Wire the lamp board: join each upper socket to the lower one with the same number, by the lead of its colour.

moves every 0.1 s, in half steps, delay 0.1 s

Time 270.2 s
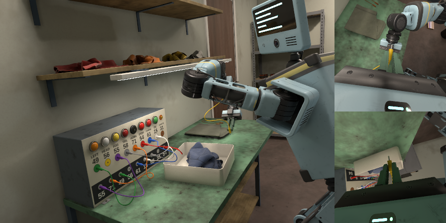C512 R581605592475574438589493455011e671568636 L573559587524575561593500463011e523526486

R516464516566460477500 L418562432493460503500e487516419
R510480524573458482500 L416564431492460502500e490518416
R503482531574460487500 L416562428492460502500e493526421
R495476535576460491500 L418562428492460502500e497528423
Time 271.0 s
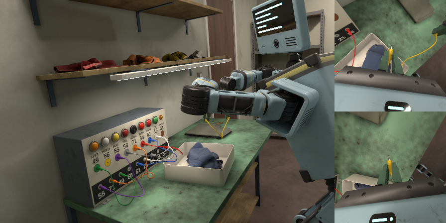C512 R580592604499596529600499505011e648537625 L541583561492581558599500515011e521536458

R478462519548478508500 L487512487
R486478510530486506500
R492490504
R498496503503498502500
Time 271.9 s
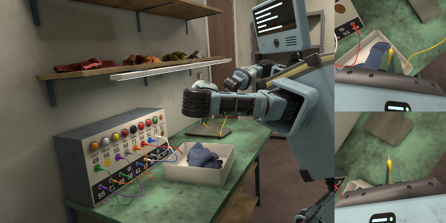C512 R576585607488582557598501520011e644528620 L539585558489582557598500520011e521538454

R500500500e496564517
Re495562511
R500502500e493566507
Re494568506
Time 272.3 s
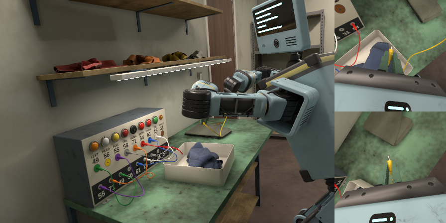C512 R576585607488582556598500520011e644539622 L539585558489582557598500520011e521538454

Re493568500 Le502494501
R499500502e496550499
Re497522498
hold
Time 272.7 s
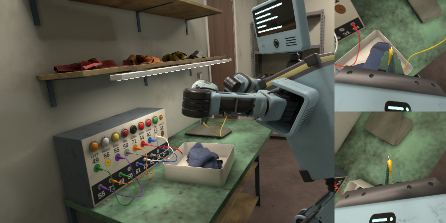C512 R576585607488582556598500520011e642553623 L539585558489582557598500520011e521538454

hold
R501500498
hold
B501501503
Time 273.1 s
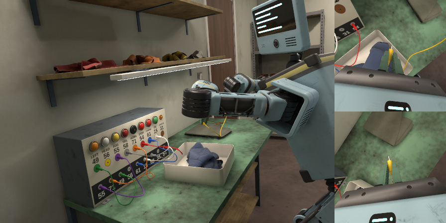C512 R576585607488582557598500520011e642552623 L539585558489582557598500520011e521538454

B504503511
B508506522
B512509534
B515511544
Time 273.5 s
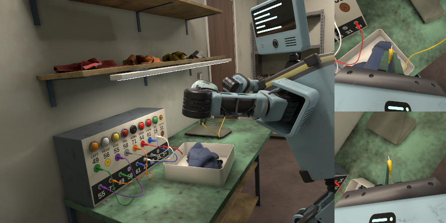C512 R571585605486582556597500524011e636552622 L536585555487582556597500523011e521538450

B519514554
R500500500 B522517563
B524519569
B525520574
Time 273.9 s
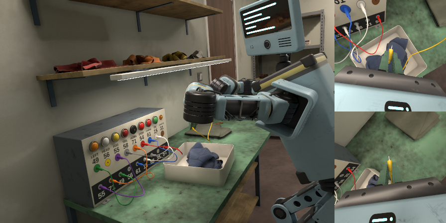C512 R543585589476582553591500541011e599552617 L517585534477582553592500540011e522538424

L498500499 B526521577
B526521579
B526521579
B526521577
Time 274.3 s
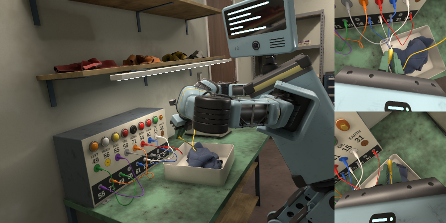C512 R512585562465582546580500561011e560552602 L499585502465582546580500560011e530538396

B525520572
B522518566
B520516559
B517513550
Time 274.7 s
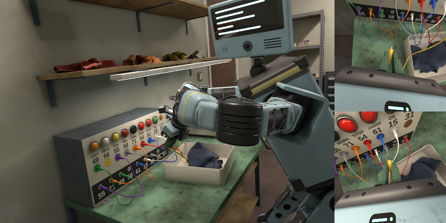C512 R492585534457582539567500575011e536552586 L491585473457582539567500574011e539538379

B514510541
B510507530
B506505518
hold
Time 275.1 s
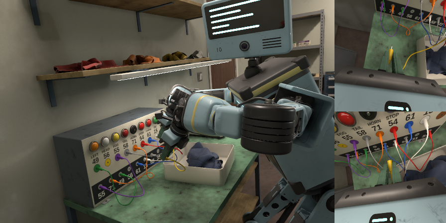C512 R481585513452582532556500583011e518552570 L488585452453582533557500582011e549538365

hold
hold
hold
hold
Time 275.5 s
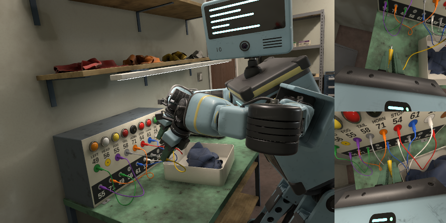C512 R481585513452582532556500583011e518552570 L489585452452582532556500583011e549538365

hold
hold
R498500499
R490504493e499486494 L497502501
